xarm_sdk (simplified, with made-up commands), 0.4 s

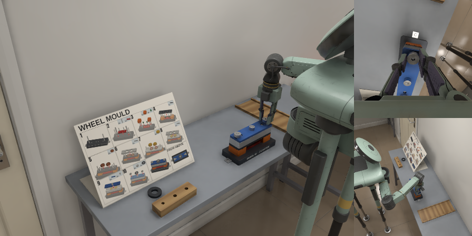R 524 -189 130, 0 0 -100, -98 -20 0, 28. Base. Camera -223 896 865, 67 -54 -50, -62 -78 0
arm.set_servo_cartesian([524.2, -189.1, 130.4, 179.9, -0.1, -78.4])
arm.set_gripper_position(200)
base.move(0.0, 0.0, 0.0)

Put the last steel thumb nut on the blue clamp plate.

arm.set_servo_cartesian([524.2, -189.3, 129.3, 179.8, -0.1, -122.8])
arm.set_gripper_position(272)
base.move(0.1, 0.0, 0.0)
